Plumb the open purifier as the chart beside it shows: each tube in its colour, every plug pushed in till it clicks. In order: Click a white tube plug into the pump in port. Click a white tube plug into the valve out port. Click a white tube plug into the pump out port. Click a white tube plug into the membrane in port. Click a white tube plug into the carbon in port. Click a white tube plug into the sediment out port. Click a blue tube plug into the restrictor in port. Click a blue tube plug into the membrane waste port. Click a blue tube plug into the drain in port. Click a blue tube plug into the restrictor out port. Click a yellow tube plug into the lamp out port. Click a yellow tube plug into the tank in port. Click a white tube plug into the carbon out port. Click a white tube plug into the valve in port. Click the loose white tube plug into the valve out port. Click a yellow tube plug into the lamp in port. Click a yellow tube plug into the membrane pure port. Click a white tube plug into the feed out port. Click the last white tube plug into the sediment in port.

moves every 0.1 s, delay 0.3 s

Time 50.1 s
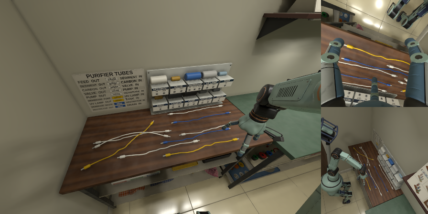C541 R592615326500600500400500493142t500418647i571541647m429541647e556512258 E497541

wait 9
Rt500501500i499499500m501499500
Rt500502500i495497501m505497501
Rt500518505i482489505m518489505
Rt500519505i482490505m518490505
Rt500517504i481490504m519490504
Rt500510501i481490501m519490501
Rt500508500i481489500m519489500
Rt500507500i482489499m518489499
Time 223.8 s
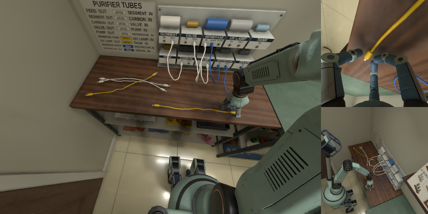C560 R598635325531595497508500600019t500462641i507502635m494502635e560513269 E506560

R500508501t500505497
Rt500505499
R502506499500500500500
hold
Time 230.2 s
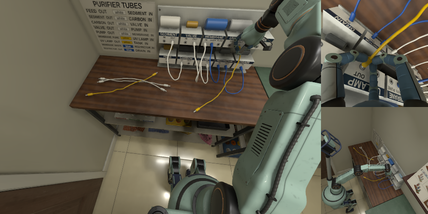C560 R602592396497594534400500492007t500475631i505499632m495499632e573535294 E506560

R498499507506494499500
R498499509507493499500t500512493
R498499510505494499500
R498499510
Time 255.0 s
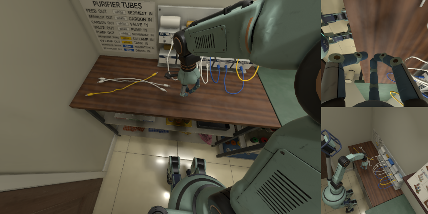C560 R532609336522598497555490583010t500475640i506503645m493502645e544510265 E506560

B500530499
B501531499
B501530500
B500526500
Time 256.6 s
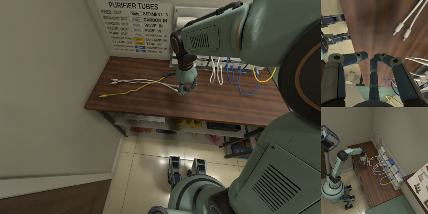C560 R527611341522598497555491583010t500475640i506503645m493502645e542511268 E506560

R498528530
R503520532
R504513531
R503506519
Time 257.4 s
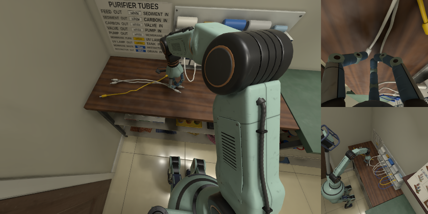C560 R520628365522597496555491583010t500475640i506503645m493502645e533532292 E506560

Rt500489506
Rt500489506
hold
Rt500497501
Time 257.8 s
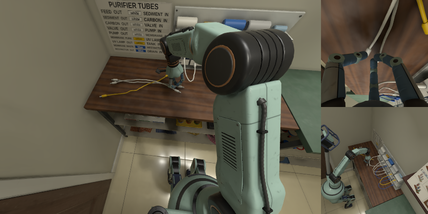C560 R520628365522598497555490583012t500472642i506503645m493502645e533532292 E506560

hold
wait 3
R503510499501498500500t500498494i497499487m503500487
R506520497501496500500m503500487
R505521498500496500500t500499495m503501490
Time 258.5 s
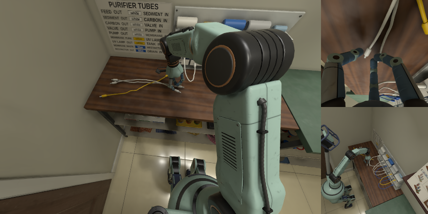C560 R520628365522598497555490583018t500463647i506503645m493502645e533532292 E506560

R503517499500497500500t500504494
R501514499
R501512500t500503496m502501499
R500510500t500503496i497499498
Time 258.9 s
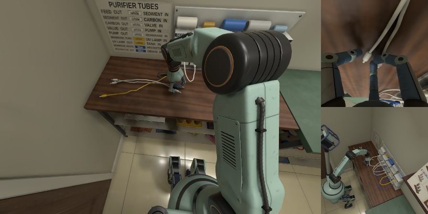C560 R522635364522597498551490586018t500461640i506503635m494501634e533532293 E506560

R501509501t500505498i493497498m506499499
hold
Rm506499499
hold
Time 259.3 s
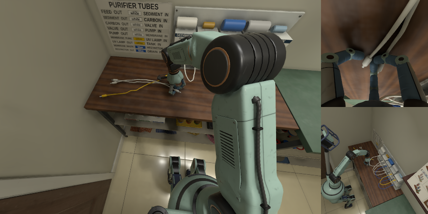C560 R522639364522598499550490586014t500468633i506503634m494501634e533534294 E506560

hold
hold
Rt500496502i496500497m505501497
Rt500503499i487495489m513496490
Rt500511495i480490480m521491480
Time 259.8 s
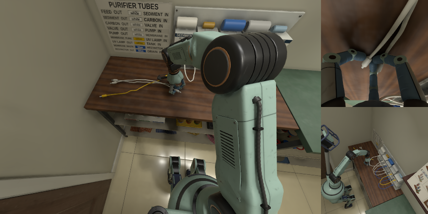C560 R522639365521598500550489586011t500471633i505501635m494500635e533534294 E506560

Rt500516492i475488473m526489474
Rm525490475
Rt500512494i476489475
hold
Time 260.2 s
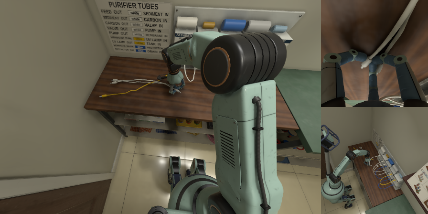C560 R522639365521598500550489586008t500474631i505500633m495498633e533534294 E506560

hold
R500491493498498499500
R499478487498495499500
R498475476499489498500t500510495i477491478m523492478
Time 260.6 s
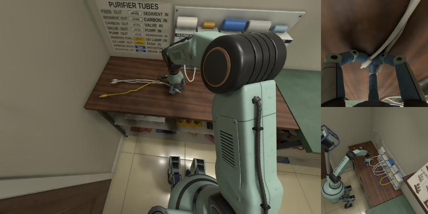C560 R522639365521598500550489586008t500475631i504499633m495498633e533534294 E506560

R498481466498483498500t500506497i481493484m520494484
R501486463497477497500t500507497i480492483m521493483
R507489466497472497500t500509496i478491480m522492480
R513491475497470497500t500512494i477490476m524491477
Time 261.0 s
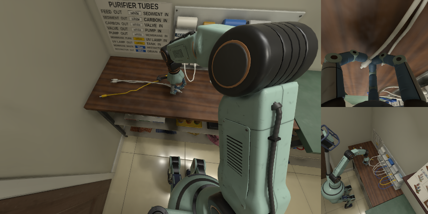C560 R522631357523597501540489591008t500475631i504499633m495498633e534528288 E506560

R518492484496469497500t500513493i476490475m525491475
R521494491496470496500
R523496494497470496500
R524496496497469497500
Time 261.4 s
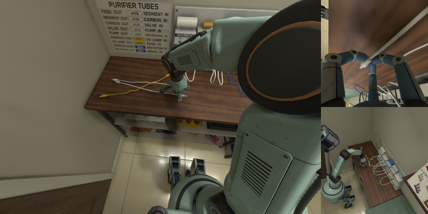C560 R526627345526596508498492600008t500474632i504498633m494497633e538517276 E506560

R523496497497470497500
R523496500497469497500
R521497504497469497500
R518497511497469496500
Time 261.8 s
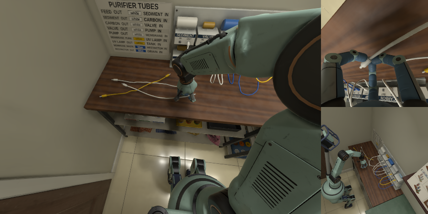C560 R536625343525596516454498589008t500474631i504498633m494497633e542512269 E506560

R515498517497469496500
R512498525497470497500
R509499531497472497500
R508500536498472497500t500510495i478491478m524492478
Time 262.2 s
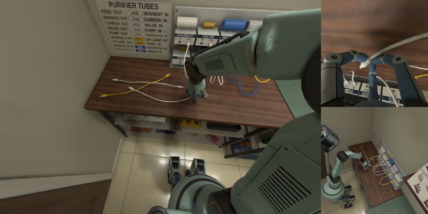C560 R544623346521595522419504558008t500474631i504498633m494497633e546510265 E506560

R509501538498473497500t500509496i480492481m522493481
R512502541498476497500i479492480m523493480
R515504542499481498500t500511494i477491476m525492477
R519507541500487499500t500512493i476490475m525491475
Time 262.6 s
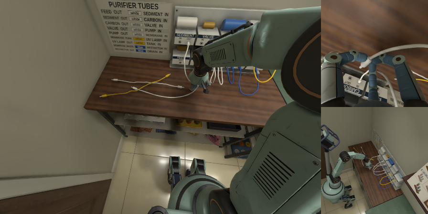C560 R548623360514596526402509519008t500474631i504498633m494497633e548513271 E506560

R522509539500492499500
R522509534t500512494
R521508531501499500500
R516506528
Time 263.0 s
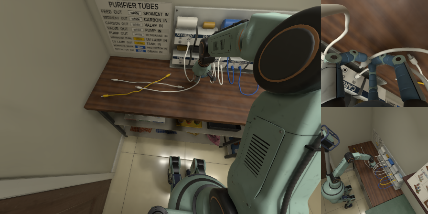C560 R554625378510596527401512495008t500474631i504498633m494497633e550522284 E506560

R509504525t500510495i478491478m524492478
R504502516t500507497i482494484m520494484
hold
Rt500507497
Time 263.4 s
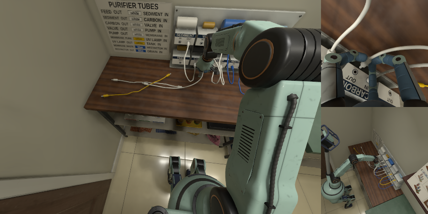C560 R562628391510596527401512493008t500474631i504498633m494497633e553532294 E506560

hold
hold
hold
R500499500
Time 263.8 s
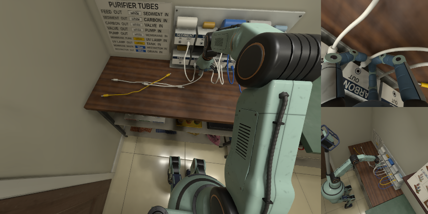C560 R562629394510596527401512493009t500474632i504498633m494497633e554535297 E506560

R500498502
R500497504501500501500
R499497505
R499497505
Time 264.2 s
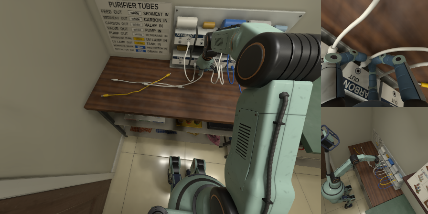C560 R562628394510596527401512493009t500474632i504498633m494497633e554535297 E506560

R499499505501500500500
R499501505
R499502505
R500502505
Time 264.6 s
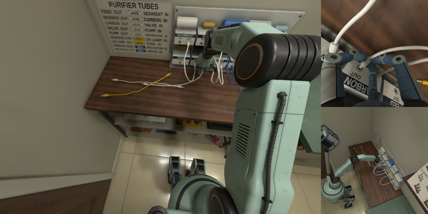C560 R562627396509595528401512493009t500474632i504498633m494497633e554535297 E506560

R500502505
R501501505
R501499505i481493482m521494483
Rt500510495i479492480m522493480
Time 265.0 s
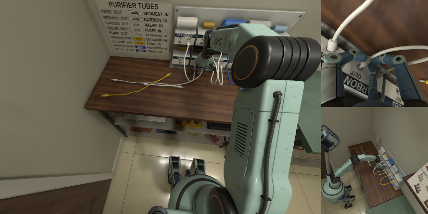C560 R562628398509595529401512493009t500474632i504498633m494497633e553537299 E506560

R500500503t500512494i477491477m524492477
Rt500513493i476490475m525491475
Rt500512494
R500499503501497500500
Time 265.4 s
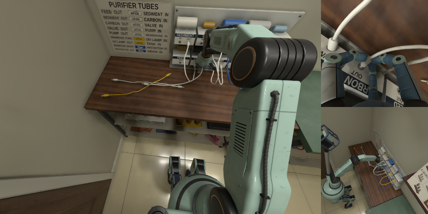C560 R562628399509595529401512494009t500474632i504498633m494497633e554538300 E506560

R500498503502494500500
R500497503503494500500m525491476
R499497504503495500500
R499497505504495500500
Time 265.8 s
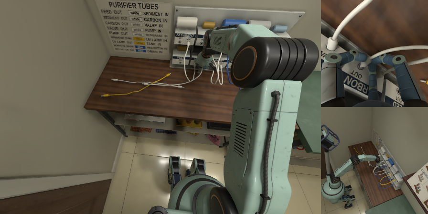C560 R562628399509595530401512491008t500474631i504498633m494497633e554538299 E506560

R499498505504494499500
R499498506505493499500
R499499508506492499500
R498499509505494499500t500513493
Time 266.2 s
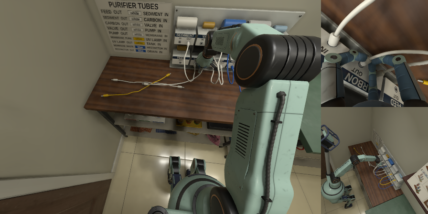C560 R562627400507593535402513485009t500474632i504498633m494497633e554536298 E506560

R498498511
R498498512
R498499513
R498499513
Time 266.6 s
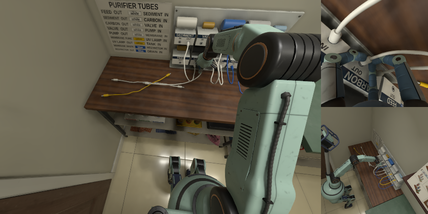C560 R562627401505591541403515479009t500473632i504498633m495497633e554535297 E506560

R498499513
R498499511
R498500506500498500500
R498500504
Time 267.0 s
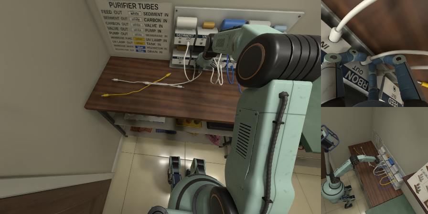C560 R562627403505591541403515479009t500473633i505498633m495497633e554535298 E506560

hold
R497500504
hold
hold
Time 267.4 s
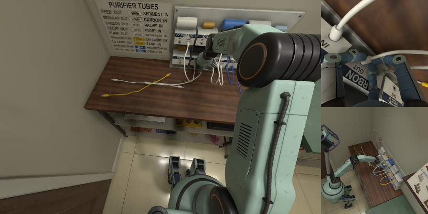C560 R562627402505591542404515478009t500473633i505498633m495497633e555535297 E506560

Rt500501506i492500501m505499500
Rt500503507m494504507
R498500504t500506508i492500501m493505507
Rt500510503i495500502m491506507
Rt500512498i496500502m490505506
Rt500507496i498500502m490504506
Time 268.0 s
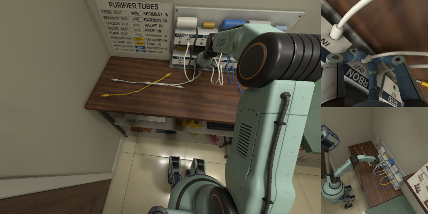C560 R562626403505591542404515478011t500471639i505500638m493498637e554535297 E506560

Rt500506496i499501503m489502505
Rm489499503
Ri499500501m489496502
Rm489494500
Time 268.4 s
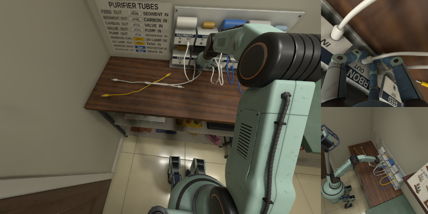C560 R562627402504591542404515477011t500474642i505502643m491502641e554535297 E506560

Rm489492499
Rm489492498
R498499502m489492499
R495492495m488492501
R492484485m488494504
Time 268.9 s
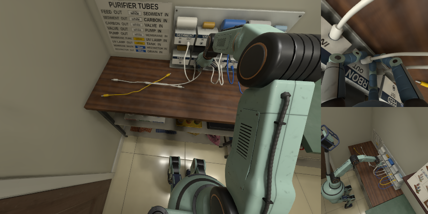C560 R562627402504591542404515477011t500473642i504503645m492499638e555535297 E506560

R489484474m492498504
R486490465m503505503
R485496461m509507501
R486498459m512506501
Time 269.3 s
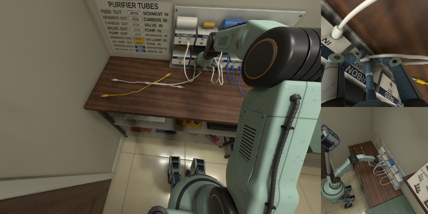C560 R560623397504591542404515477019t500472642i503503644m481492640e554531293 E506560

R484499455m510504502
R481499450m507502502
R481498447499498500500m505502501
R481494444499495499500
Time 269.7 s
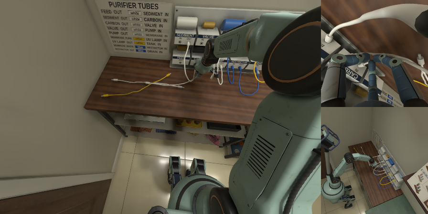C560 R554622380504591542404515477007t500480639i504503644m490500642e552520282 E506560

R482494443498493499500
R480495444497490500500
R472494452496484500500
R460493463495478500500
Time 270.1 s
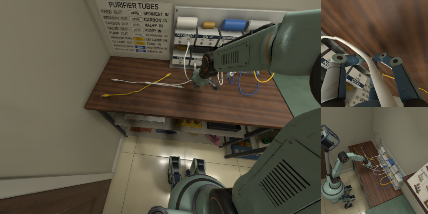C560 R546620357503591541405515472007t500480639i506504646m493501644e550510266 E506560

R449493481493473499500
R443493498492470499500
R440494508492469500500
R440495514493470500500
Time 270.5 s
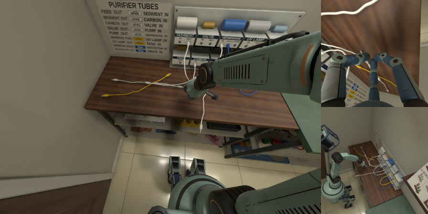C560 R533617338493593536416514448007t500480639i506504646m493501644e550504250 E506560

R447498526494474500500
R453502538495479501500
R457505546496482501500
R460506548497484501500
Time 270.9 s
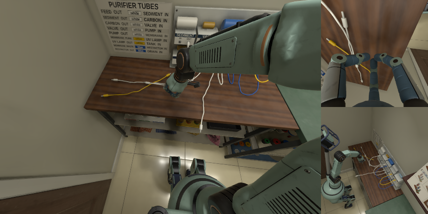C560 R508615341483596521446509416007t500480639i506504646m493501644e546507258 E506560

R462508548497485501500
R462511546497485500500
R467521534498486500500
R475528519499489501500
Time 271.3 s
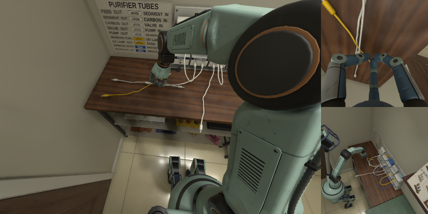C560 R489617359479597510470503405007t500480639i506504646m493501644e536519278 E506560

R486520509500494501500
R495508503
hold
hold
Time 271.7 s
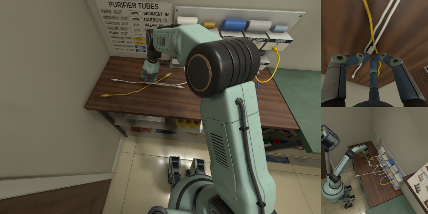C560 R477626371479598502488499401007t500480639i506504646m493501644e526536294 E506560

Rt500497503
Rt500485507
Rt500484507
Rt500488504
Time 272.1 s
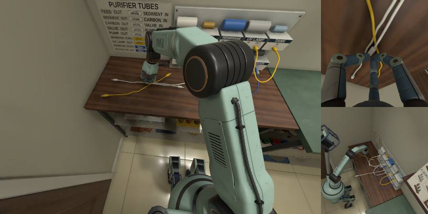C560 R476627372478598503488500401007t500480639i506504646m493501644e525538295 E506560

hold
hold
Rt500499500
hold
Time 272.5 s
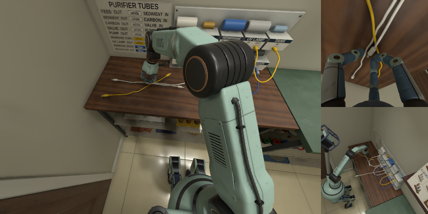C560 R476627372478598503488500401018t500464646i506504646m493501644e525538295 E506560

hold
R499510498500501504500t500498494i497498487m503501488
R499519496501503507500
R500520496501504507500t500499495
R500516497501503505500t500504494
R500513499500502503500
R500510500500501501500t500503496
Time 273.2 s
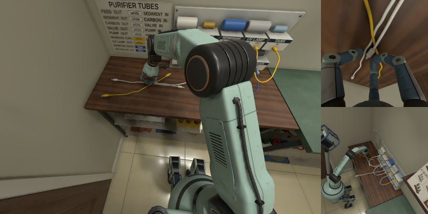C560 R476631371474596504486500401018t500462642i506503638m494501636e526538295 E506560

R500507500t500502497m502501499
Rt500503497i498499498
Rt500504498i494497498m506499500
Rt500504499
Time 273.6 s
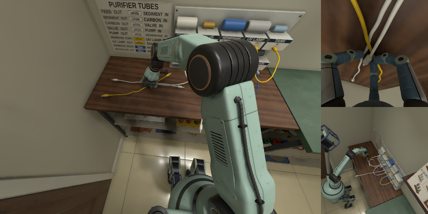C560 R476637370469595505483500401016t500466636i507503635m494501633e527538296 E506560

Rm506499499
hold
hold
hold
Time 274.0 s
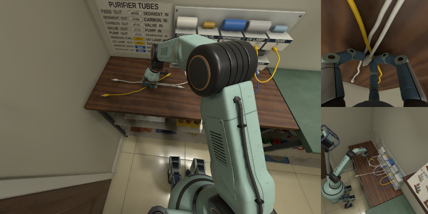C560 R476637370469595505483500401012t500470633i507502636m495500635e527538296 E506560

Rt500498501i494499496m504500497
Rt500501500i489495491m510497492
Rt500500499i494498497m505500498
Rt500501499i494499497
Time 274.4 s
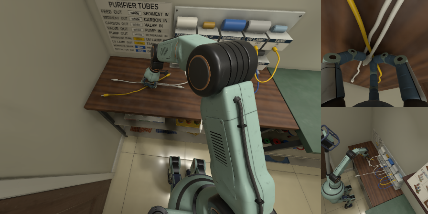C560 R476637370469595505483500401011t500471633i507502636m495500635e527538296 E506560

Ri490497493m509499494
Rt500508497i481492483m518494485
Rt500515493i475488473m524490475
Rt500515492i474489472m525490473
